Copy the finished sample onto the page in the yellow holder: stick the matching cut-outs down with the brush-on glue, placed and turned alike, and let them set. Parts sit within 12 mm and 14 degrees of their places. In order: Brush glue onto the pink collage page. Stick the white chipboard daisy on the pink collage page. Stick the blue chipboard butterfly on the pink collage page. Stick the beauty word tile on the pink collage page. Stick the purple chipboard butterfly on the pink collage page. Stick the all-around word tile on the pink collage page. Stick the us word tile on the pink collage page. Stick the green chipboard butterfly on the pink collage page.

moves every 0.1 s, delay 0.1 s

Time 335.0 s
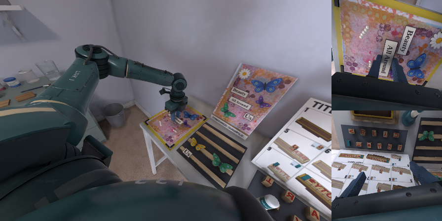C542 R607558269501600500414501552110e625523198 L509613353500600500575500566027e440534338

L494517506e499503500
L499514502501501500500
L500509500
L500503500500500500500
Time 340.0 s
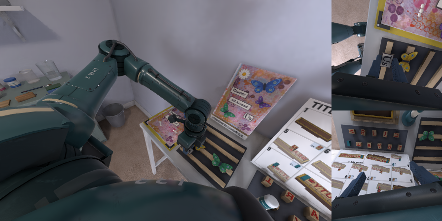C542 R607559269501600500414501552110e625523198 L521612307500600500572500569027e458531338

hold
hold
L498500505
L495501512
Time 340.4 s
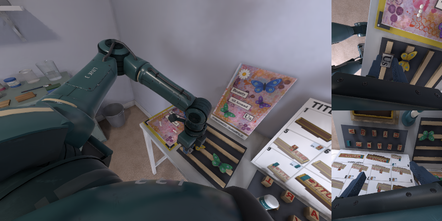C542 R607559269501600500414501552110e625523198 L521611307500600500572500569027e458531338

L491502523500501500500e482499501
L487503533e474499501
L484503542500502500500e469501500
L482504545500502500500e469504499
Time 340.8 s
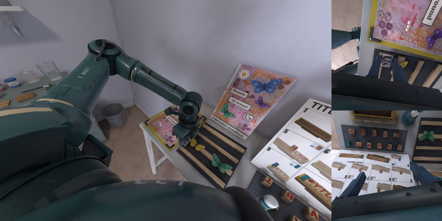C542 R607559269501600500414501552110e625523198 L517612318500600500573500568027e451531339

L483505543e476503498
L486507536501501500500
L491512525
L495516514500501500500
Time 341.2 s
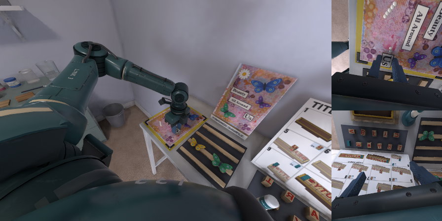C542 R607559269501600500414501552110e625523198 L510614335500600500575500567027e440532338

L498516505
L499513501
L500507500
hold
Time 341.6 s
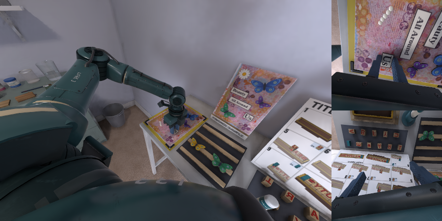C542 R607559269501600500414501552110e625523198 L509621337500600500575500566027e440536338

hold
L500501500500500500510
L500501500500500500506
hold
hold
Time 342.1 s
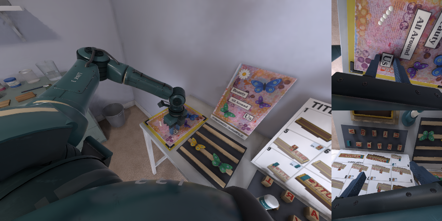C542 R607559269501600500414501552110e625523198 L509621337500600500575500566037e440536338

L500500500
L500495500
L501488499
L506478494
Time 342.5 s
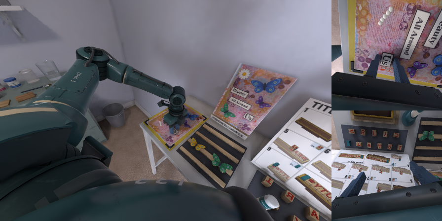C542 R607559269501600500414501552110e625523198 L509619337500600500575500566033e440536338

L513472488500500500515
L524480477500499500500e524486501
L533492468
L536499464500499500500
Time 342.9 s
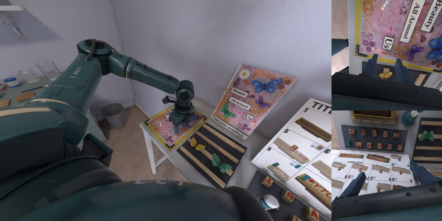C542 R607559269501600500414501552110e625523198 L517610330500600500574500567048e444531338

L537500463500499500500
L537500464500499500500
L538500463500499500500e546500493
L538500463e547499489
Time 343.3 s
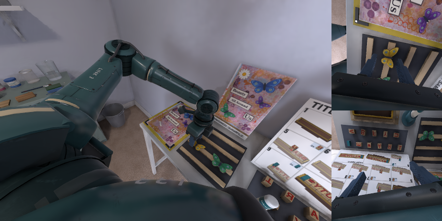C542 R607559269501600500414501552110e625523198 L533610314500600500574500568048e463531338

L537500463500499500500e546500486
L534500466e541503485
L530500471499499499500e534502485
L522500478e525503488
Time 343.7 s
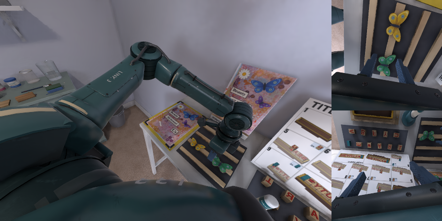C542 R607559269501600500414501552110e625523198 L548610299500600500573500569048e483531332

L514500486500499499500
L506500494
L502500498500500500500
hold
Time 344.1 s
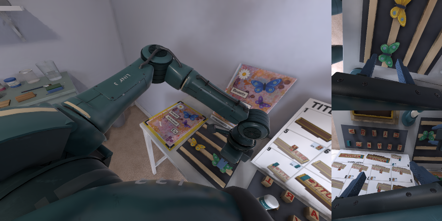C542 R607559269501600500414501552110e625523198 L553610294500600500572500570048e490532329

hold
L499505501
L500510501
L500515501
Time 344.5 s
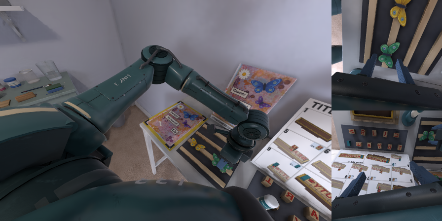C542 R607559269501600500414501552110e625523198 L553612294500600500572500569048e491533329

L500518500
L500517500501501500500
L500513500
hold
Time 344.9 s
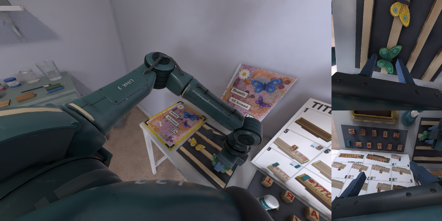C542 R607559269501600500414501552110e625523198 L553619294500600500572500569048e492537328

L500502500
L500500500500500500481
hold
hold
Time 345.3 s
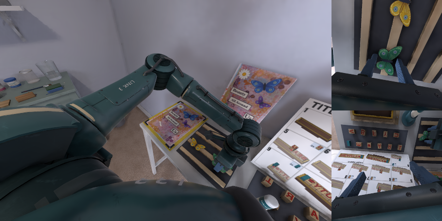C542 R607559269501600500414501552110e625523198 L553619294500600501572500569042e492538328

hold
hold
L500497500
L500492500500500500492
L500485500
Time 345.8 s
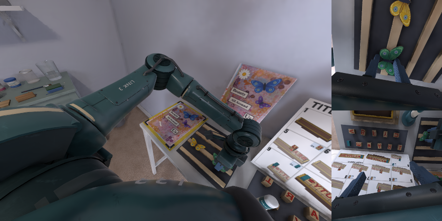C542 R607559269501600500414501552110e625523198 L553619294500600501573500569035e492538328

L500481500
L500484500
L500490500
L500495500
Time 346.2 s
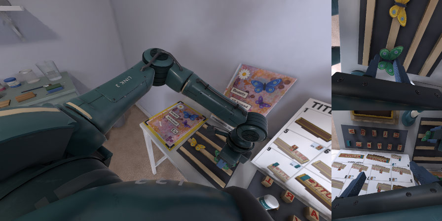C542 R607559269501600500414501552110e625523198 L553612294500600501573500569035e491534329

hold
hold
hold
L495500505500501500500e494496503
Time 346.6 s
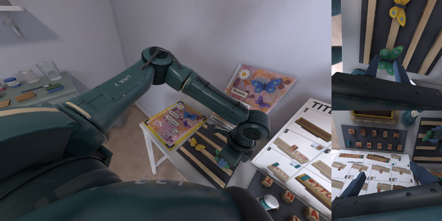C542 R607559269501600500414501552110e625523198 L553611294500600500573500569035e491533329

L489500510500503500500e488495506
L479501518499505500500e476496512
L470501525499507500500
L463501532500509500500
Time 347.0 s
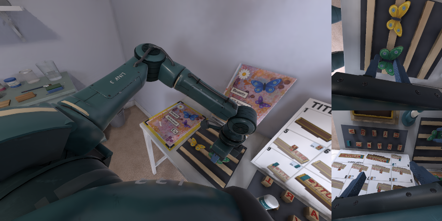C542 R607559269500600500414501552110e625523198 L547611300500600500576500565035e485532331

L459502535500510500500
L458502536500511500500
L458502536500511500500e449496508
L458502536500510501500
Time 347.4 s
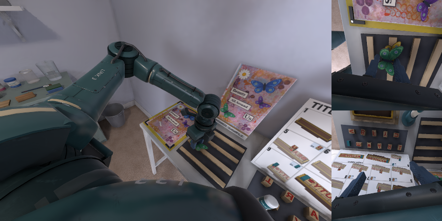C542 R607559269501600500414501552110e625523198 L529612315501600500585499552035e465532338

L458501536500510501500
L458501536501511500500
L458502536501511500500
L458502536500511500500e456501492
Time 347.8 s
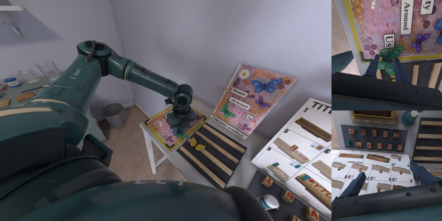C542 R607559269500600500414501552110e625523198 L511613330501600500592499538035e443532338

L459502536500510501500
L461502534500510500500
L465504531500509500500
L475510522500506500500
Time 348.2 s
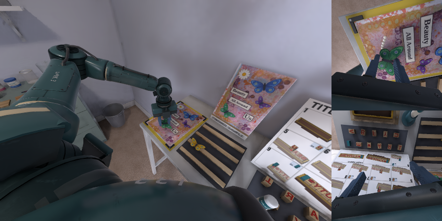C542 R607559269501600500414501552110e625523198 L494614345501600499597499524035e425534334

L485515513501504501500
L494517505
L498515502
L500509500
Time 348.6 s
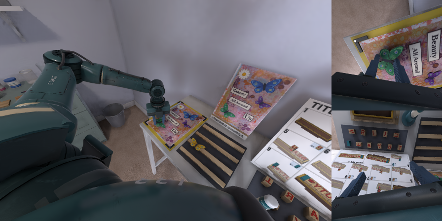C542 R607559269501600500414501552110e625523198 L488620350500600500598500519035e420537333

hold
hold
L500502499500500499510
L500502499500500499507
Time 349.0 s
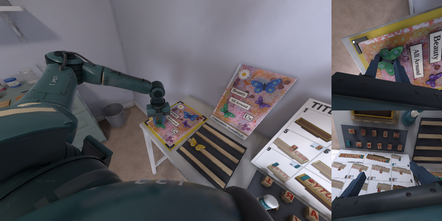C542 R607559269501600500414501552110e625523198 L488621350500600500598500519035e421537333

L500502499
hold
L499499499
L499492499e499494499
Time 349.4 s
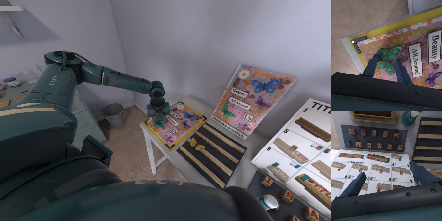C542 R607559269501600500414501552110e625523198 L488621350501600500598499519042e421537333

L500480501500498500500
L501466502500495500500
L502461504500491500540
L503464505499486500540
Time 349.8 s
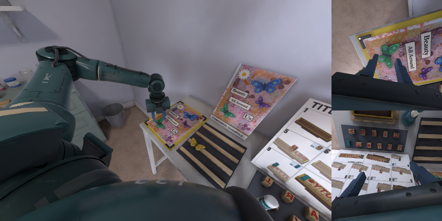C542 R607559269501600500414501552110e625523198 L488610350501600500597499524042e419534332

L503469506499482501540
L503470507500481501538e503487499
L503470507500481500500e504486499
L503471506500482500500
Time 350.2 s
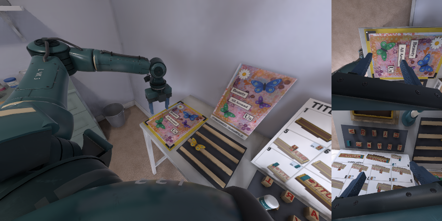C542 R607559269501600500414501552110e625523198 L489597353500600500588500548075e419529331

L503476506500484500500
L502484504500489500500
L501491502500494500500
hold
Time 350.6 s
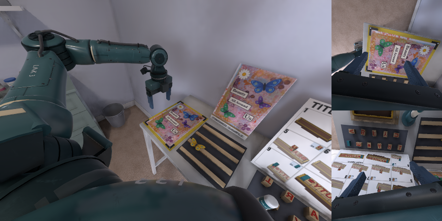C542 R607559269501600500414501552110e625523198 L490588355501600500576500565091e419525330

hold
hold
hold
hold
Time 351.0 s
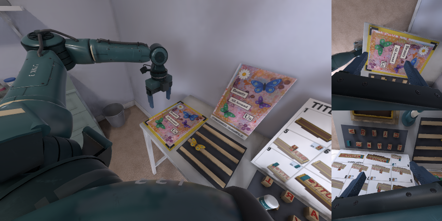C542 R607559269501600500414501552110e625523198 L490587355501600500576500566091e420525330

hold
hold
hold
hold
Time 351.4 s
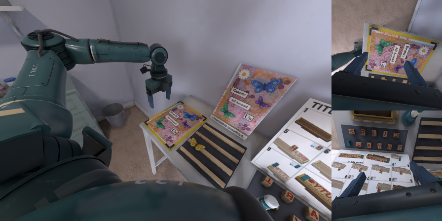C542 R607559269501600500414501552110e625523198 L491587355501600500576500565091e420525330

hold
hold
hold
hold
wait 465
done
